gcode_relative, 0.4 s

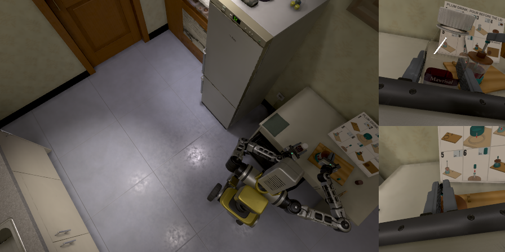R 549 -297 177, 98 2 -21, 2 -100 0, 6. L 492 -114 133, 91 -42 3, -42 -91 0, 55. Base. Camera -333 283 1679, 27 23 -94, 62 -79 -1

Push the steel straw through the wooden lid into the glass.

T1 G91 G1 X0.0 Y-0.2 Z-6.4 A0.0 B0.0 C0.0 S0.0
T2 G91 G1 X0.0 Y0.0 Z0.0 A0.0 B0.0 C0.0 S44.5
